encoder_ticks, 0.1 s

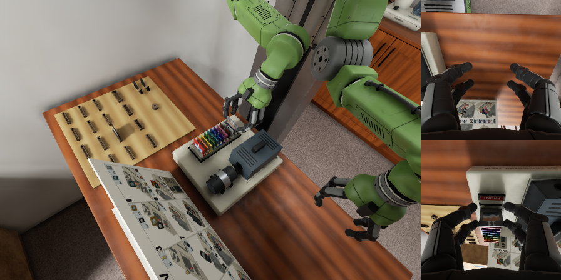R joints -74 -36 64 63 18 -112 19, 246 84 116, 30 -10 -95, 0 99 -11, 47, tips 19 -31 147, 18 31 147, -18 32 146, -18 -31 147. L joints 54 -24 37 95 53 -138 -92, 258 444 151, 0 0 -100, 0 100 0, 67, tips 18 41 146, 18 -41 146, -18 -41 146, -18 41 146. Torso joints 807. Base. Camera 600 329 623, -39 -39 -83, -78 62 8
1208,1642,2772,2765,2251,775,2262,47,19,-31,147,18,31,147,-18,32,146,-18,-31,147,2664,1770,2470,3129,2646,477,1006,67,18,41,146,18,-41,146,-18,-41,146,-18,41,146,807,0,0,2048

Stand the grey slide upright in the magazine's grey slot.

1209,1643,2767,2767,2247,787,2258,47,19,-32,147,18,31,146,-18,27,145,-18,-27,146,2664,1770,2470,3129,2646,477,1006,67,18,42,146,18,-42,146,-18,-42,146,-18,42,146,807,0,0,2048
